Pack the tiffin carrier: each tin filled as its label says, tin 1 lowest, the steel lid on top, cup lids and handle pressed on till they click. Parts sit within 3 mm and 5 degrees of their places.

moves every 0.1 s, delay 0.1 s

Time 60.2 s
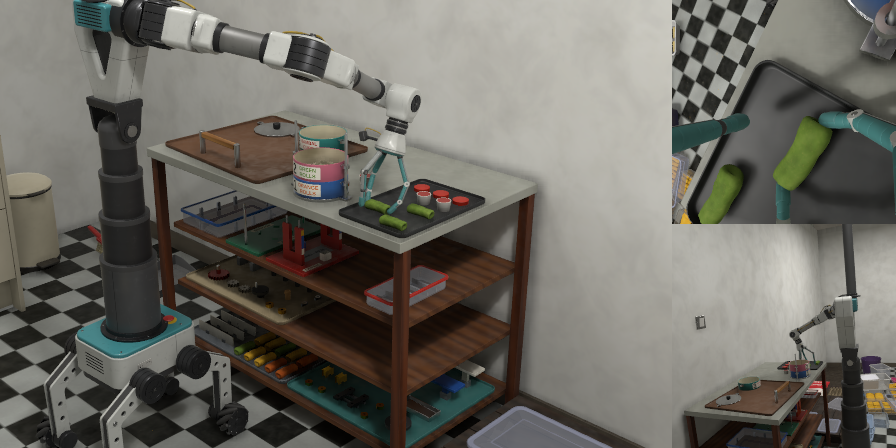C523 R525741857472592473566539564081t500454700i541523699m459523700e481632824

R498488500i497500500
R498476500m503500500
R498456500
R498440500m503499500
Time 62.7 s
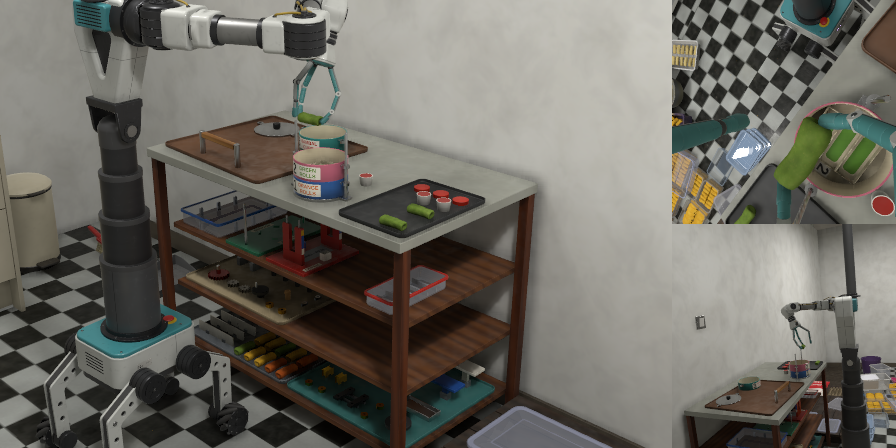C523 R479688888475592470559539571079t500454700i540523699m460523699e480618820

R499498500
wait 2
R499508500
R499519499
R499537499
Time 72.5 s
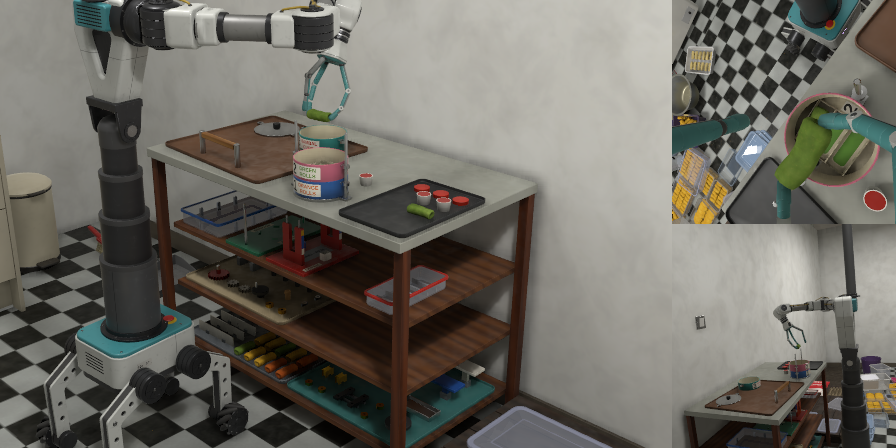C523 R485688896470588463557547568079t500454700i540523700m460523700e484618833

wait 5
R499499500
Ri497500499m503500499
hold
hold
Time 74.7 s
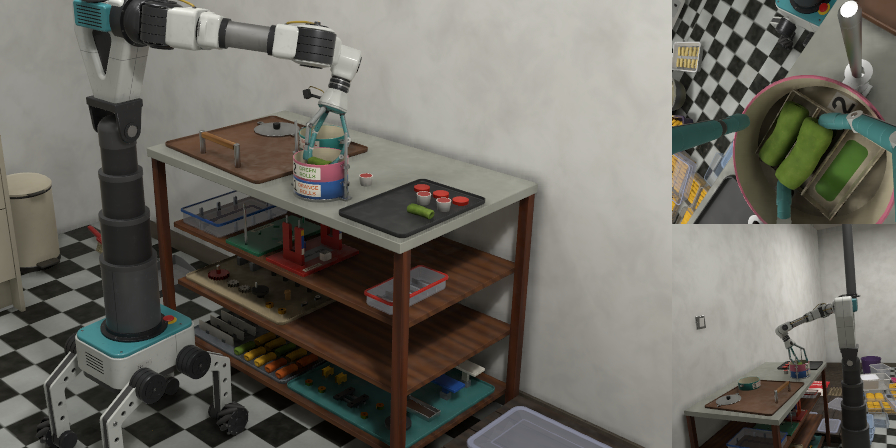C523 R485724895470588463556548568082t500453700i541523700m459524700e485629838

R497500499i504503499m496503499
R497498498m497502499
hold
Rm499500500
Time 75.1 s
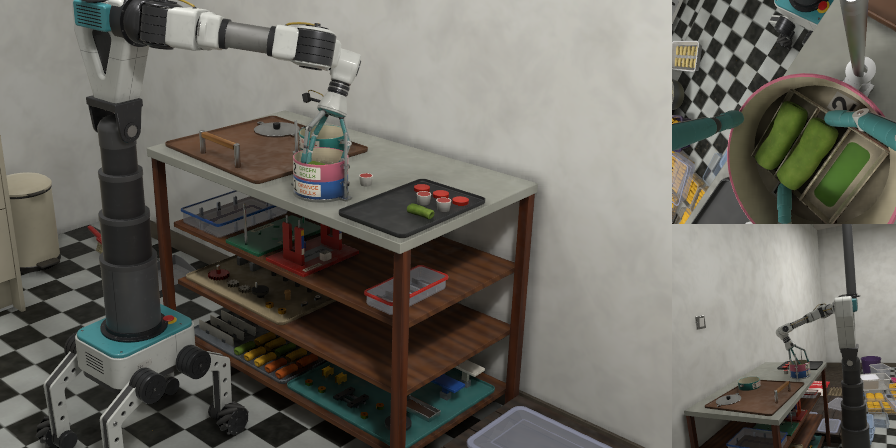C523 R485725895470588464557547568093t500448700i546527699m455527700e485629837

hold
hold
R498488500
R498475500
R498454500
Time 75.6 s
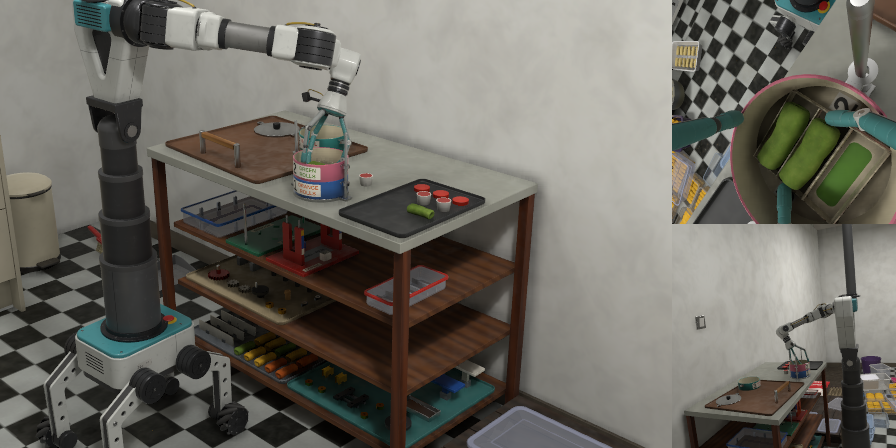C523 R485722895470588464557547568093t500448700i546527699m454527700e484628836

R499438499501501500500
R502425497503505497500
R507421493505511495500t500497500i502501500m498501500e493474471
R520427485507517492500
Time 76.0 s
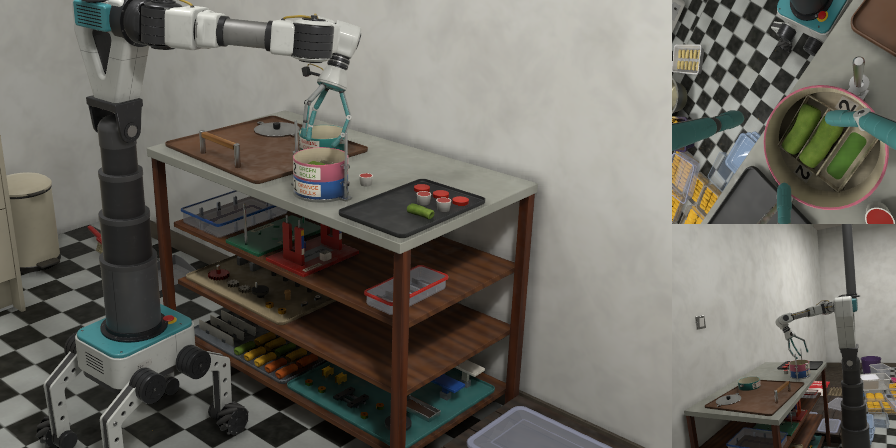C523 R486699894471590468561543566094t500447700i546527699m454527700e483621829

R535439476509521490500
R551462467511523489500i501500500
R561485461512525488500
R564507459512527487500
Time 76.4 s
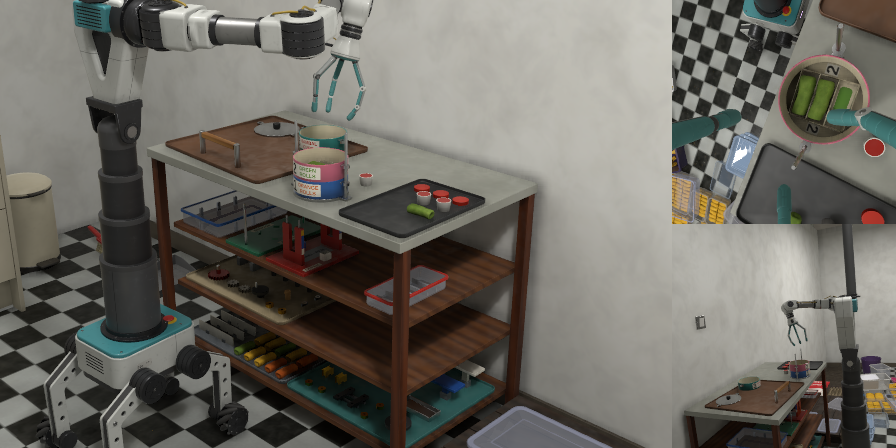C523 R502684886477596487581527552098t500445700i548528699m452528700e477617813

R564521460512528486500
R561530461513529485500
R559536462513529484500
R556540464513529484500
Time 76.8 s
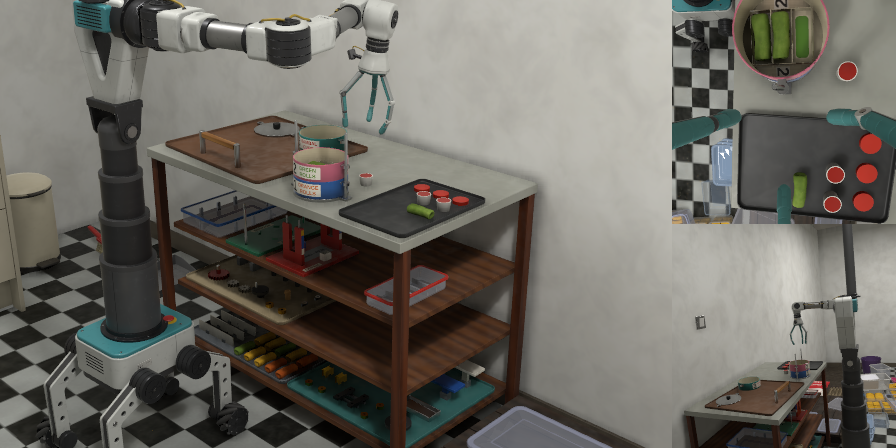C523 R525694874491599508597507523098t500445700i548528699m452528700e469619800

R555544465513528484500
R553547467513527485500
R551550468512525486500
R547551471511522488500
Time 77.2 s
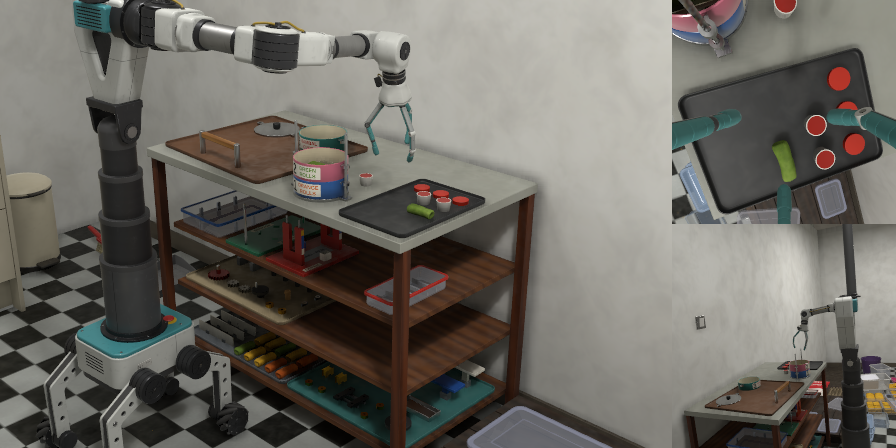C523 R546710864512597522599489491098t500445700i548528699m452528700e464620793

R543551474509519489500
R532543481507515491500
R520532488505510494500
R508518495503505496500
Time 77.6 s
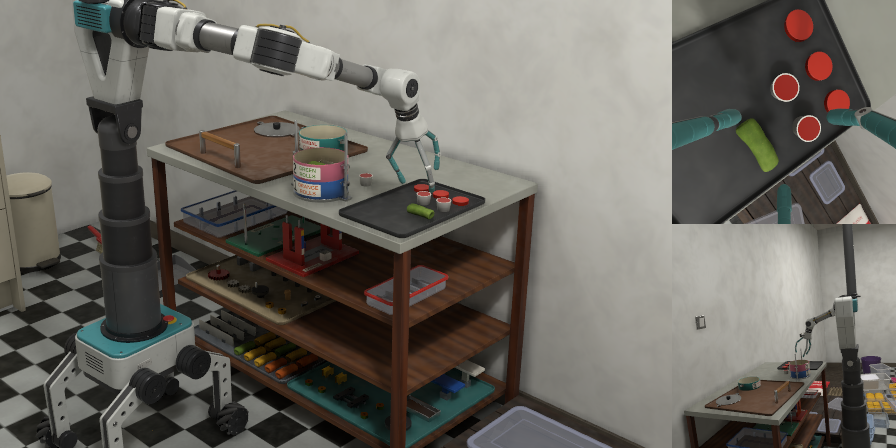C523 R559725856526593527594482471098t500445700i548528699m452528700e465621795

R502507498501502498500
hold
hold
hold
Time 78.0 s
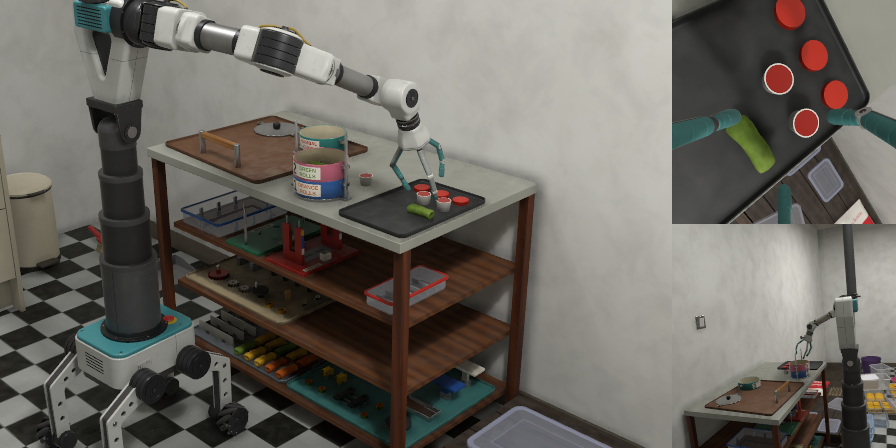C523 R561727856528592527593480469098t500445700i548528699m452528700e465622795

hold
hold
R498498502
hold
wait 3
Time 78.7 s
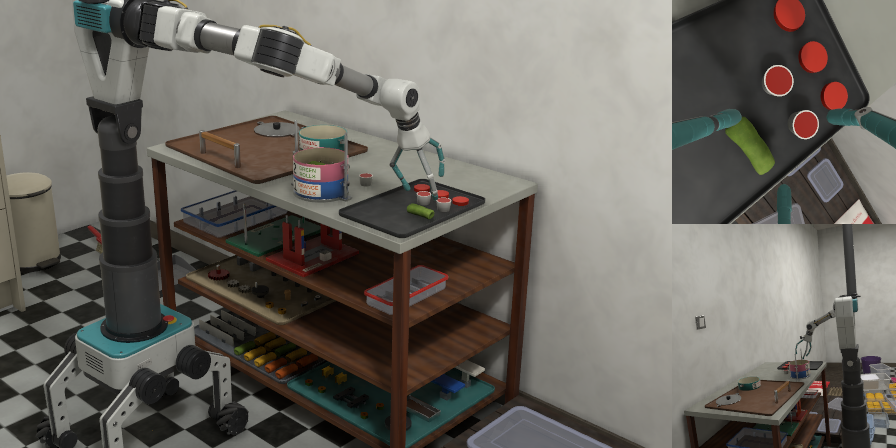C523 R561727856528592527593480469098t500445700i548528699m452528700e465622795

R497507500
R497515500
R497526499
R497529499
R497528499
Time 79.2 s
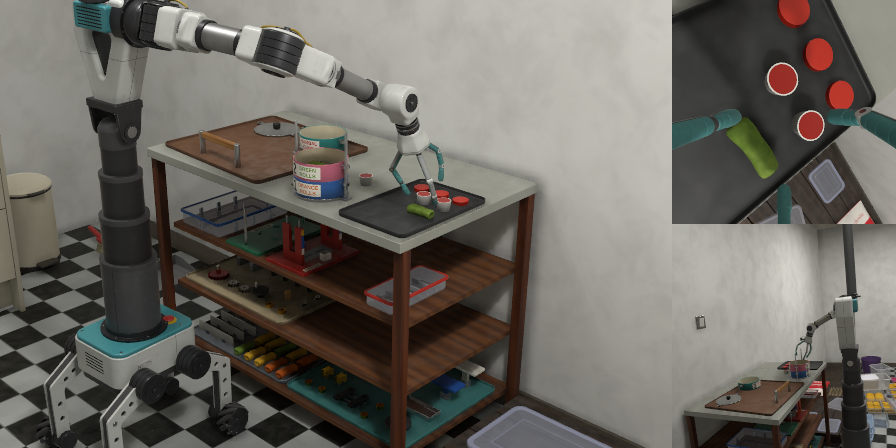C523 R560733856528592527593481469098t500445700i548528699m452528700e467623798

R498522500t500503500i497498500m502498500
R498513500t500505500i496497500m504497500e508503510
R497506499i496497500e505500507
Rt500505500i495498500m504498500
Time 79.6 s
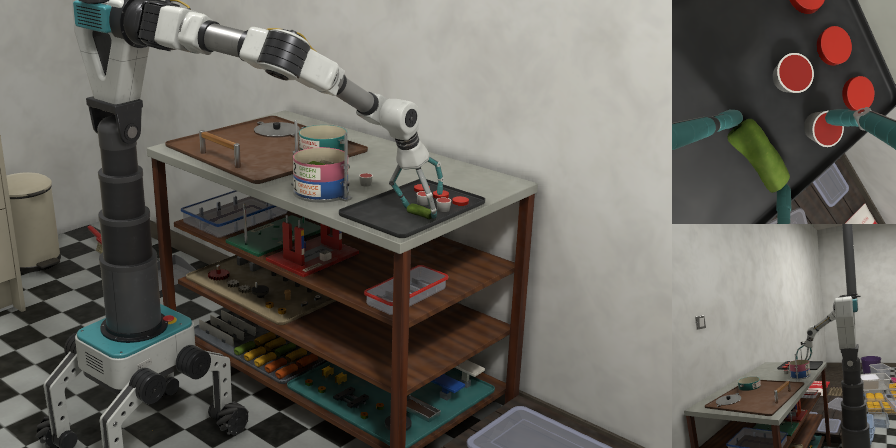C523 R560741856528592527593481469091t500448700i545526699m455526700e469624800

R496499499t500505500i495498500m504498500
Rt500502500i498499500m502499500
R497499499t500503500i496498500m505497500
Rt500503500i497498500
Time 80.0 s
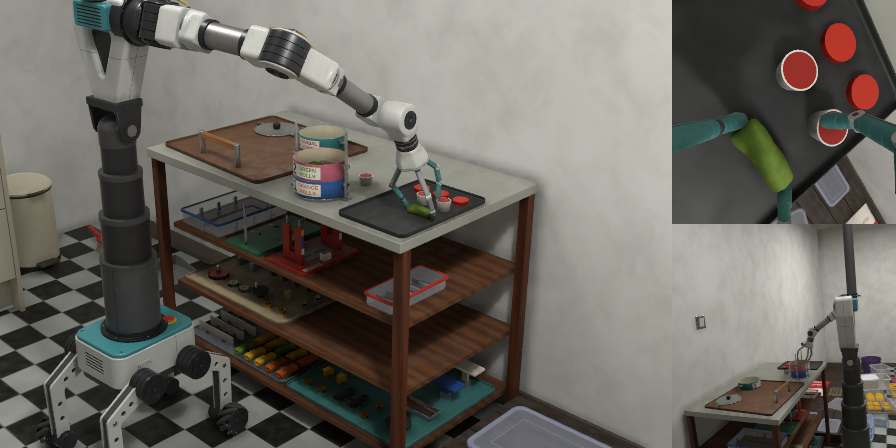C523 R560741855528592527593480469084t500452700i541524699m458525700e469624800

hold
Rt500504500i497498500m504497500
hold
hold
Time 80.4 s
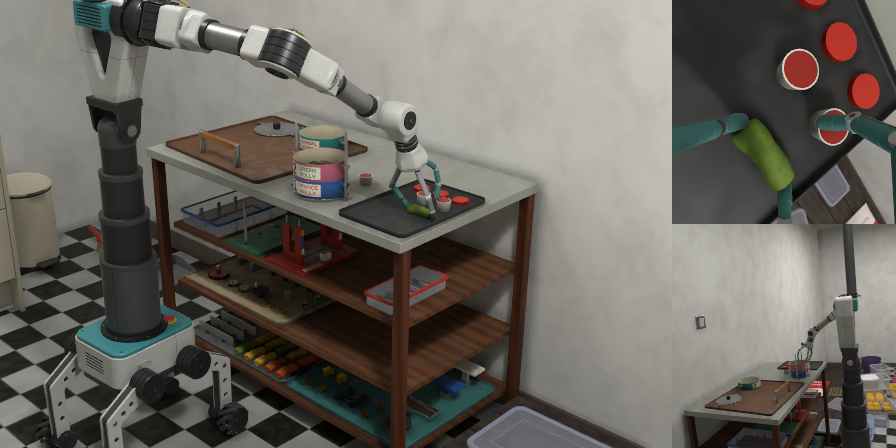C523 R560741855528592527593480469077t500454700i537521699m461524700e469624800

Rt500503500
hold
R497497500
R497488500
R497475501
R496456502
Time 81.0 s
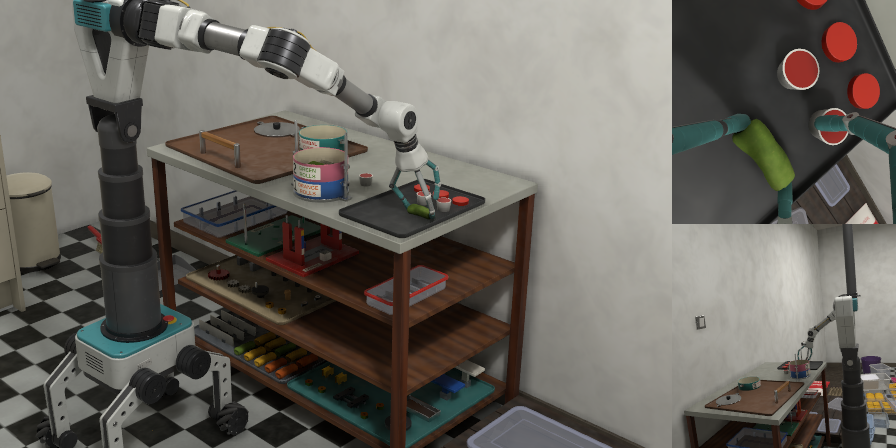C523 R560740855528592527593480469076t500455700i536521699m461524700e468623798

R493440504500499500500
R486431511500498500500i501500500
R478428519e482493479
R468433528500498500500e483496481
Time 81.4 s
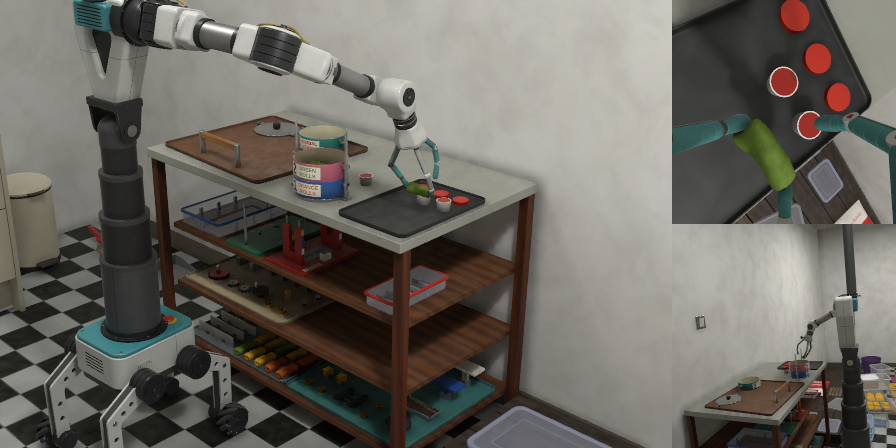C523 R557721857528592527593480470076t500455700i536521699m461524700e462619791

R460439534500497500500e486498485
R454446539e490499489
R451452543500497501500e493500493
R448458546500497501500
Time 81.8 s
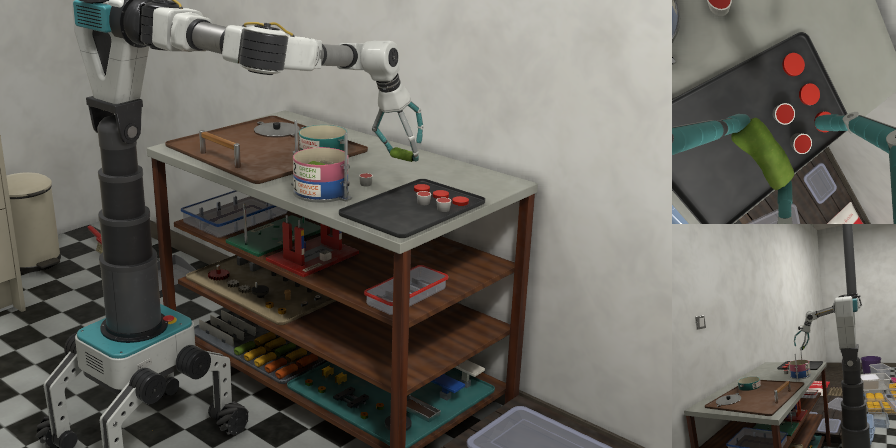C523 R544700869528592528594480473076t500455700i537521699m461524700e457619786

R446463548500496501500
R444469549
R442473551500497500500
R441479552500497500500
